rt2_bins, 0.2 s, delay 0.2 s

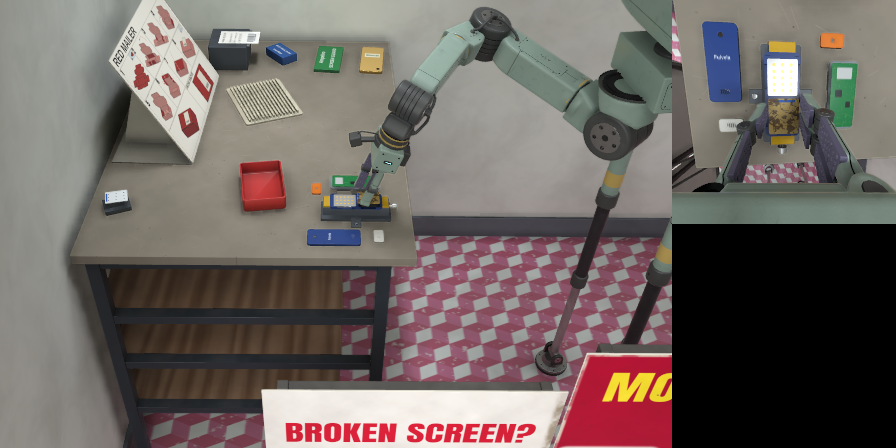R 765 -13 63, 29 -13 -95, -15 -99 9, 40. Base. Camera 1027 1230 1034, -12 -76 -64, -99 14 1

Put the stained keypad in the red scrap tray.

0 159 113 129 128 128 133 173 128 128 128
